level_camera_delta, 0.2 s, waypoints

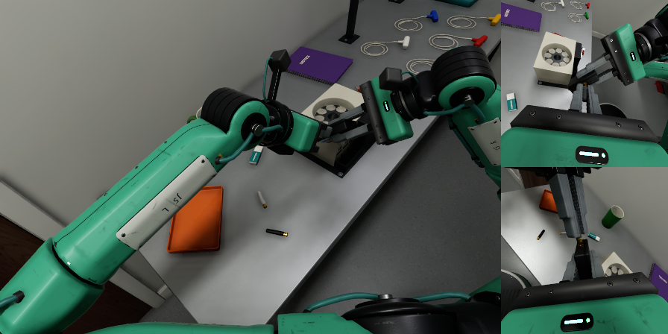R 118 425 409, -75 63 21, -14 -46 88, 21. L 80 392 383, 65 62 44, 66 -17 -73, 9. Camera 616, -10 78 62, 99 13 0

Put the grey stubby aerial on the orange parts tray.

R500501501500500500479 L500498500463465475492
